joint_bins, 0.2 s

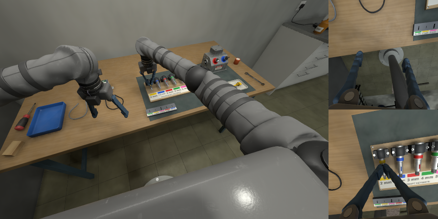R joints 74 3 -64 38 93 -108 60, 716 -85 60, 8 -1 -100, 9 -100 2, 0. L joints 87 40 -83 118 129 -117 103, 440 135 161, 0 0 -100, -25 -97 0, 124. Camera 91 -19 596, 58 -15 -80, -26 -97 0

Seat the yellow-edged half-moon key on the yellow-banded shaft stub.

128 128 128 128 128 128 130 0 128 128 128 128 128 128 128 255
